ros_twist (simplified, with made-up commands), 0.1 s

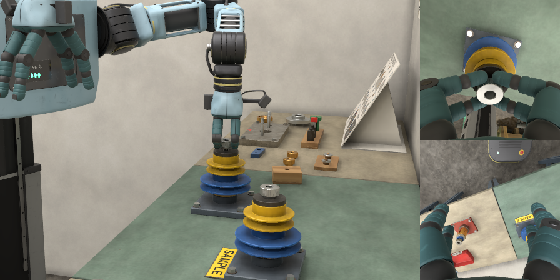R 355 -206 1173, 0 0 -100, 0 100 0, 112, tips 19 -66 131, 19 66 131, -19 66 131, -19 -66 131. L 387 238 983, 0 0 -100, 53 -85 0, 5, tips 19 10 108, 19 -10 108, -19 -10 108, -19 11 108. Base. Camera 1060 -793 1302, -55 80 -23, 82 57 1

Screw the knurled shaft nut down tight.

right_twist: {linear: {x: 0.000, y: 0.000, z: 0.000}, angular: {x: 0.00, y: 0.00, z: 0.00}}
right_gripper: {position: 0.112}
right_thumb: {thumb_x: 0.000, thumb_y: 0.000, thumb_z: 0.000}
right_index: {index_x: 0.000, index_y: 0.000, index_z: 0.000}
right_middle: {middle_x: 0.000, middle_y: 0.000, middle_z: 0.000}
right_ring: {ring_x: 0.000, ring_y: 0.000, ring_z: 0.000}
left_twist: {linear: {x: 0.000, y: 0.000, z: 0.000}, angular: {x: 0.00, y: 0.00, z: -2.08}}
left_gripper: {position: 0.000}
left_thumb: {thumb_x: 0.000, thumb_y: 0.000, thumb_z: 0.000}
left_index: {index_x: 0.000, index_y: 0.000, index_z: 0.000}
left_middle: {middle_x: 0.000, middle_y: 0.000, middle_z: 0.000}
left_ring: {ring_x: 0.000, ring_y: 0.000, ring_z: 0.000}
cmd_vel: {linear: {x: 0.000, y: 0.000}, angular: {z: 0.00}}
